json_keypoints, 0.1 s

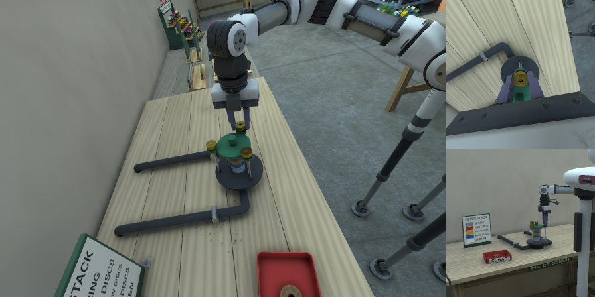R 751 93 180, 0 0 -100, -100 3 0, 28. Base. Camera 673 526 534, 23 -68 -70, -97 -14 -19
{"arm": {"points": [750.5, 93.3, 299.8, 774.7, 92.5, 179.8, 726.7, 94.1, 179.8]}, "base": [0.0, 0.0, 0.000]}

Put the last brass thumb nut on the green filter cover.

{"arm": {"points": [751.1, 93.5, 298.8, 783.2, 92.6, 179.0, 720.1, 94.4, 178.7]}, "base": [-0.1, 0.0, 0.000]}
